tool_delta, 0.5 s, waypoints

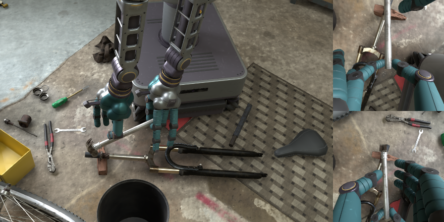R -153 1178 897, -21 98 3, -37 -10 92, 36, tips 0 -34 232, 37 31 235, 0 31 235, -37 31 235. L 22 1208 962, -23 97 -9, -37 0 93, 14, tips 0 22 231, 37 -142 224, 0 -20 233, -37 -125 232. Camera 1402, 5 76 65, 100 -7 0

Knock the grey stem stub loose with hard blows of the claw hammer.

R495497528504482501498t500501500i500499500m500500500r500499500 L500500500500500500486t500484493i500500500m500525489r500500500
